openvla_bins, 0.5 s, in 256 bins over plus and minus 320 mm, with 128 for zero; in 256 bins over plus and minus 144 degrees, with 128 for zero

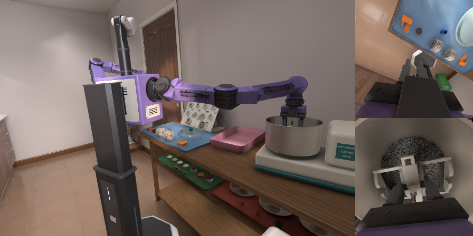R 535 64 832, 7 97 22, 77 9 -63, 51. L -276 -138 1484, 7 97 22, 83 6 -55, 20. Base. Camera 463, -7 -97 -22

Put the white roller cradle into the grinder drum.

128 131 129 128 128 128 110 128 128 128 128 128 128 53 128 128 128
